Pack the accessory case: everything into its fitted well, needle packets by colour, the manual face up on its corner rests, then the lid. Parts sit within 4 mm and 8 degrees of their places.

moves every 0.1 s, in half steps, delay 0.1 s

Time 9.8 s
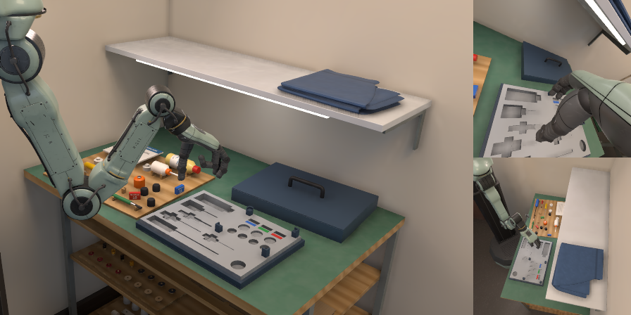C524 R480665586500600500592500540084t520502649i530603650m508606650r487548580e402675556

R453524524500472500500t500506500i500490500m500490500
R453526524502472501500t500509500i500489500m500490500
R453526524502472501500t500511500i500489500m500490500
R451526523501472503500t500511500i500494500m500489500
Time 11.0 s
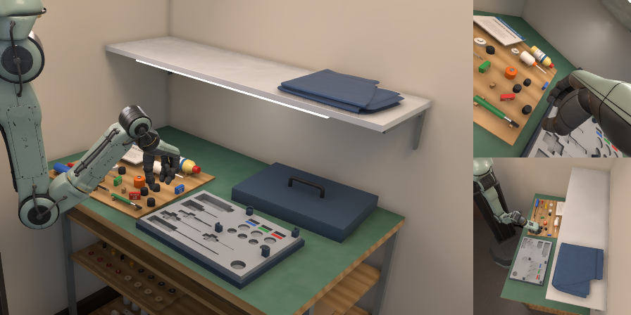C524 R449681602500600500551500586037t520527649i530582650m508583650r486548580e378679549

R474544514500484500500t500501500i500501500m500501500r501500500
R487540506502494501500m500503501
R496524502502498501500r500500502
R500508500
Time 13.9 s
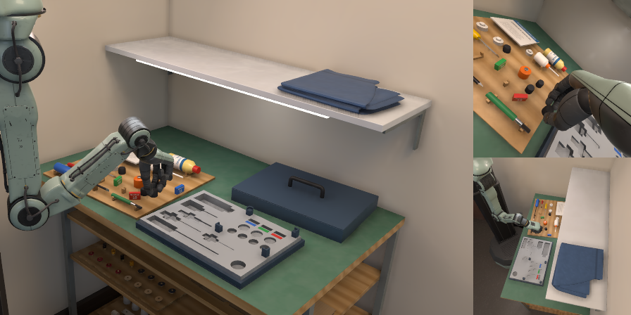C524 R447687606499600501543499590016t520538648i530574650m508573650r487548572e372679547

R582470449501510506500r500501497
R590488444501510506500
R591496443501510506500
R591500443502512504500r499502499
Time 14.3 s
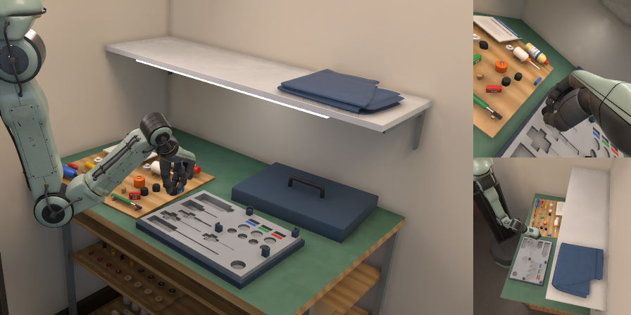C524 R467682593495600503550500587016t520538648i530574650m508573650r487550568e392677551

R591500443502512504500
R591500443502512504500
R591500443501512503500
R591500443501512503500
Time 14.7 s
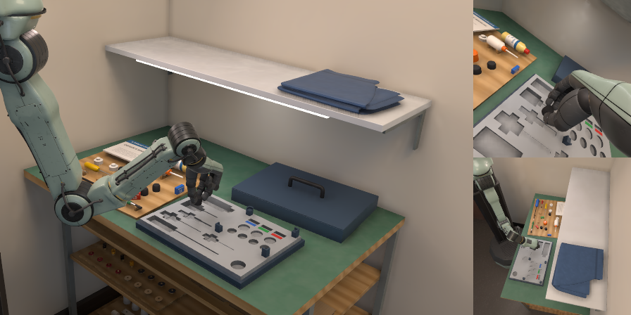C524 R487682580492599506558500582016t520538648i530574650m508573650r486552568e407673548

R590500444502510504500
R586510446503510502500
R577522453502510501500
R549534470500508500500
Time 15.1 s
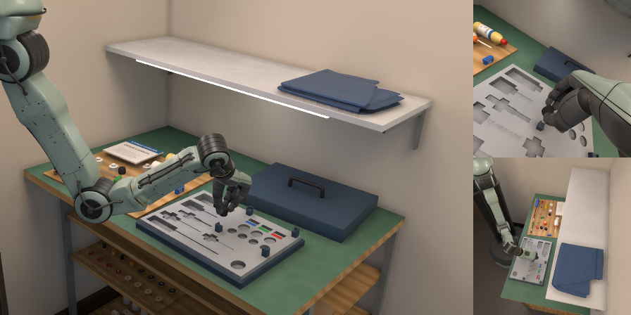C524 R504683570489599509563500578016t520538648i530574650m508573650r486552568e418669545

R520538487
R504526498
hold
hold
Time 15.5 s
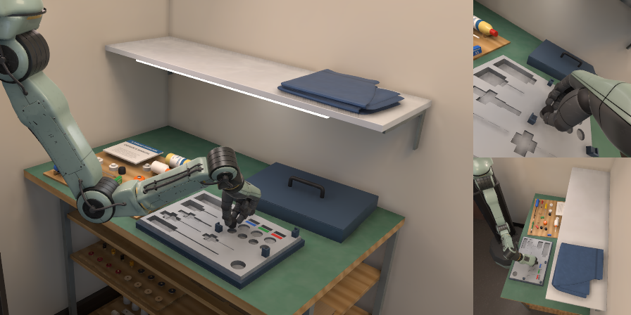C524 R508689567489599509565500576016t520538648i530574650m508573650r486552568e421668543

hold
R499512502
R499522502501500498500
R499520502
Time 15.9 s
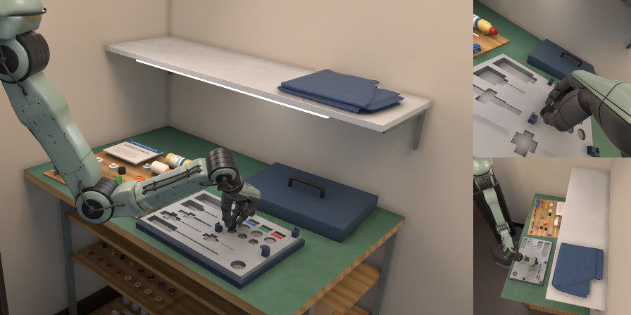C524 R508692567490599510565499576016t520538648i530574650m508573650r486552568e419668543

R501512498
R502506497
R502502497498500499500
R500500500493500493500
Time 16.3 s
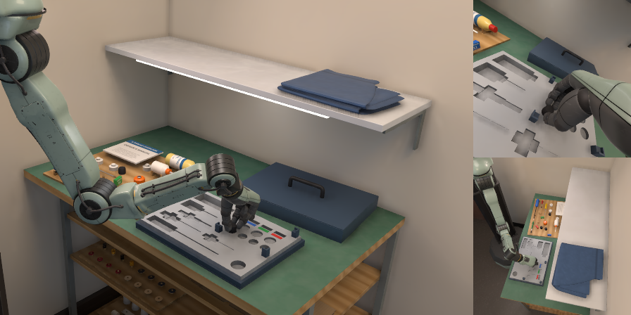C524 R508694566490599509565499576016t520538648i530574650m508573650r486552568e419669543

R497502505490500486500
R493506507488500485500
R494506506489500488500
R496504502
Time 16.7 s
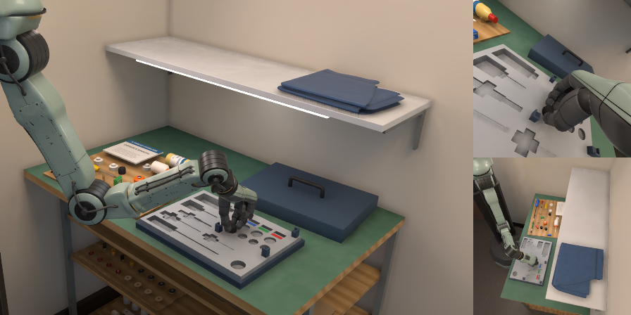C524 R508694567499600502565499576016t520538648i530574650m508573650r486552568e415670545

hold
hold
R500504500t501505499i500497499m500498499
R500506500t500499500i500499500m500499500
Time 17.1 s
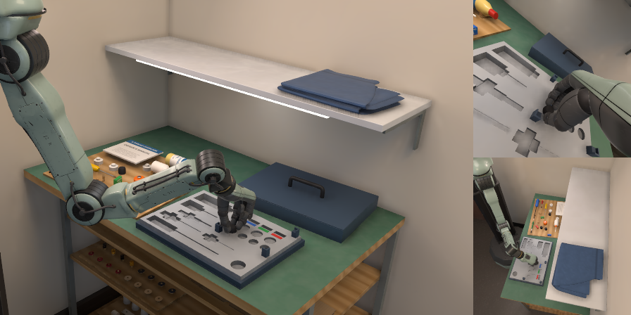C524 R508695567500600501565499576017t520538648i530574650m508573650r486552568e413671546

R500506500i500501500m500501500
hold
Rt500499500i500501500m500501500
Rt500498500i500501500m500502500
Rt500495500i500505500m500505500
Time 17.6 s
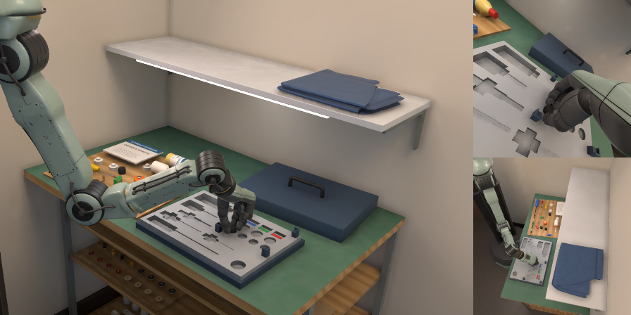C524 R508695567500600501565499576020t520536648i531575650m508575650r486552568e413671546

Rt500494500
Rt500494500i499505500
R500500500i499504500
R498482503t500493501i500507500m500505500r500498505
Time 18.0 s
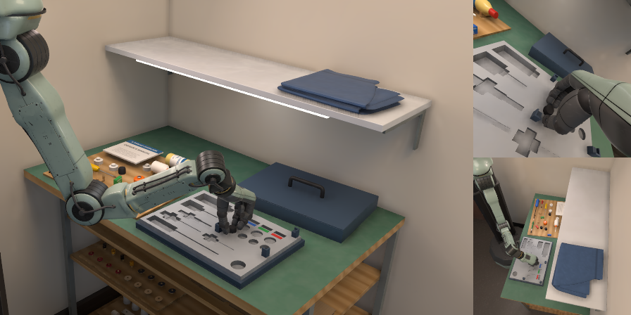C524 R508695567500600501565499576029t520531648i530580650m508579650r486552568e413671546

R493462507t500496501i500505500r500499506
R477448523500496500500t500500501i501501500r500499506
R457446543500492500500r500499506
R440464558500488500500i500498500r501499505
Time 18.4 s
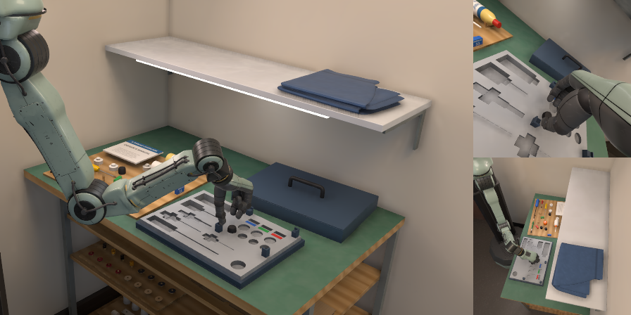C524 R504687571501600501563499577037t520527649i531585650m508583650r486550574e413671546

R430486569499486502500i500499500r501499504
R428498572501486503500
R428502572502486501500
R427502574502486501500
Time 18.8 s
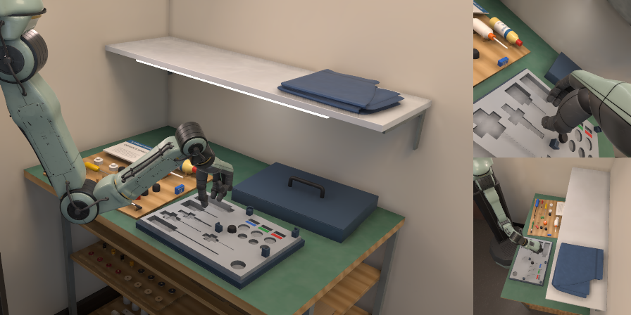C524 R487684588501600500554499584036t520529649i531583650m508584650r487549579e404674552

R427502574501486503500
R428502572501486503500
R428500572502486501500
R428500572502486501500
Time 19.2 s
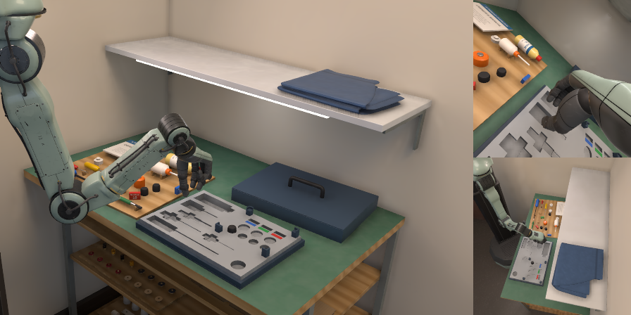C524 R473684602500600500546500589036t520529649i531583650m508584650r487549579e397676554

R426500571502486501500
R427500574502486501500
R428502572501486503500
R432508570501486503500
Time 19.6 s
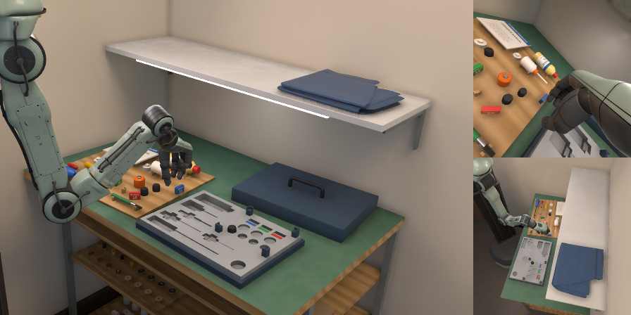C524 R457684618501600500537500593036t520529649i531583650m508584650r487549579e390677556

R436516563502488501500
R458526542502492501500
R481534518
R495526504
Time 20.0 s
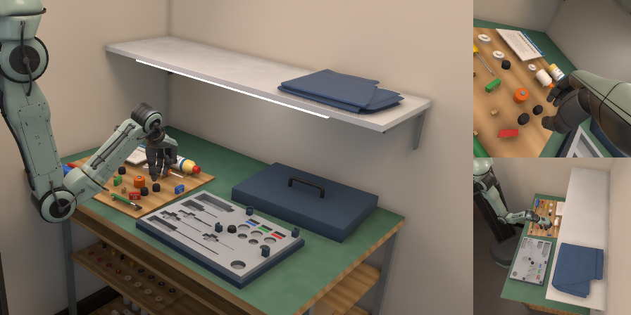C524 R446688630500600499530501596036t520529649i531583650m508584650r487549579e385678557

R499510502
hold
R500500500
hold
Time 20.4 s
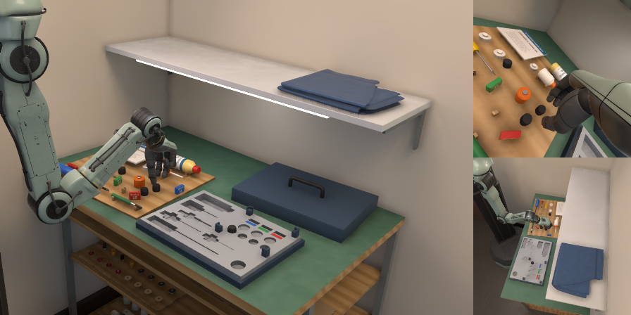C524 R445690630500600500530500596036t520529649i531583650m508584650r487549579e384678555

hold
R496514509
R491528521
R492532516
R496530507
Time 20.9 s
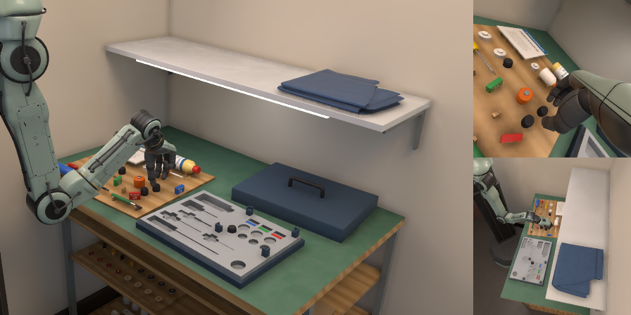C524 R444693632499600500530500596036t520529649i531583650m508584650r487549579e383678555

R497520501
hold
hold
hold
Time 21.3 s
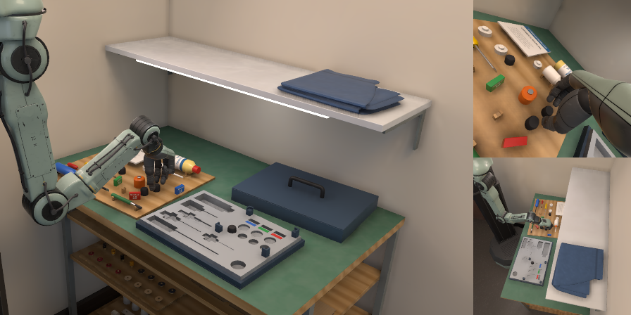C524 R444698633500600500530500596036t520529649i531583650m508584650r487549579e381678553

R502504501t499505499i500497500m500496500
R502508501t499508499i500494500m500493500
R500508500t500511500i500491500m500490500
Rt500509500i500490500m500495500
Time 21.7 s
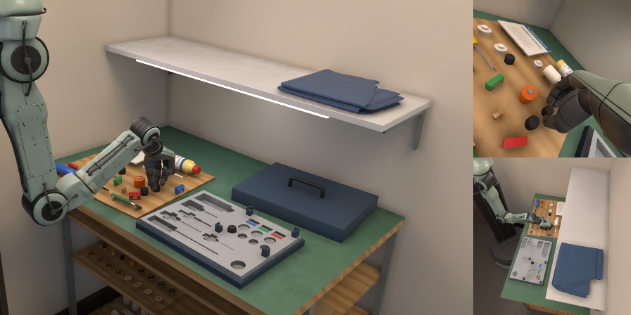C524 R444699633500600500530500596025t519534648i531579650m508578650r487549579e381678553

Rt500503500i500495500m500495500
Ri499500499m500498499
Rt501506498i499499499m500497498r500500498
R501500498t502510497i499497499m499496498r500500496
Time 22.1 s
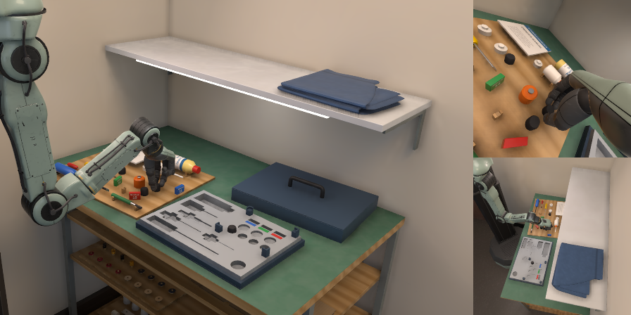C524 R444699633500600500530500596019t519537649i531575650m508575650r487549579e380678553

R500496500
R500490500t501509497i499494498m500494498r500500497
R501474498r500500497
R505456496r500500497
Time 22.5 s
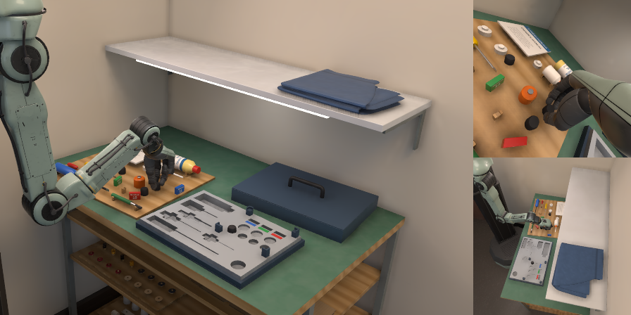C524 R444697633500600500530500596017t520538648i530575650m508574650r487549575e381678553

R519436482500502500500t500510498r500500497
R536428464501506503500r500501497
R556446444501510503500
R571472429501510503500t500510497i500496499r499501497
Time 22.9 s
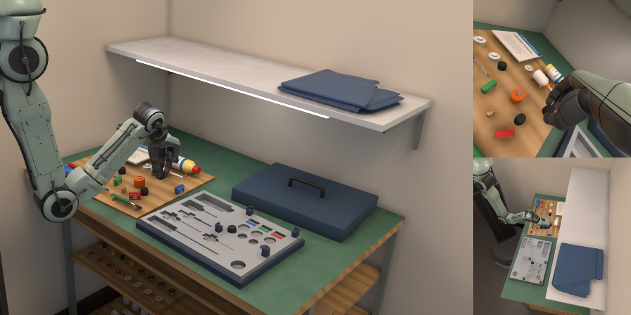C524 R450684628499600501533499595017t520538649i530575649m508574650r487549571e387678557

R577490424501512506500
R578498422501514506500
R579502420501512503500r500502499
R579502420501512503500
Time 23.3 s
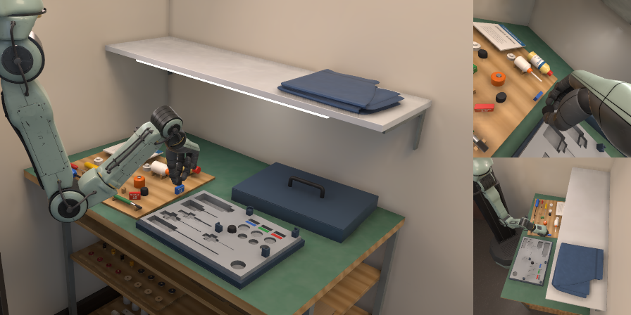C524 R466682611496600503541499591017t520538648i531575650m508574650r486550568e395676556

R578500422501512503500
R577500424501512503500
R578500422501514503500
R578500422501514503500
